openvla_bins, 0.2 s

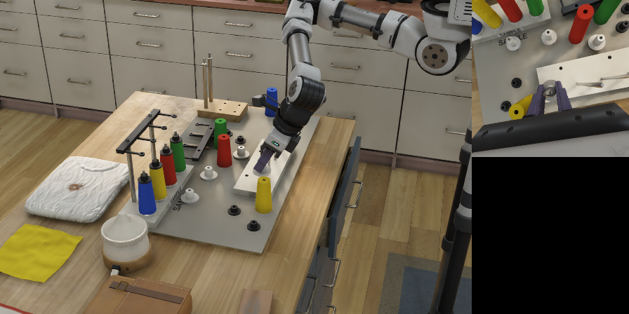R 61 15 1519, -42 69 59, 31 -51 80, 21. Base. Camera 897, -1 -85 -52

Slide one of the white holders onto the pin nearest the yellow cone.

129 141 137 128 128 128 37 128 128 128
